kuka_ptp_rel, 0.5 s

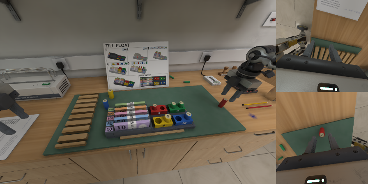R joints 102 76 -106 79 -87 86 -86, 430 -512 94, 0 0 -100, -100 1 0, 39. L joints 128 79 -122 117 98 -92 -55, 358 360 146, 0 0 -100, 100 -1 0, 48. Torso joints 432. Base. Camera 124 -11 434, 76 -10 -65, -13 -99 0

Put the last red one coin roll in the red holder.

R: PTP_REL {A1 -3.42, A2 -0.31, A3 -0.77, A4 -0.43, A5 0.08, A6 -4.15, A7 -0.16}
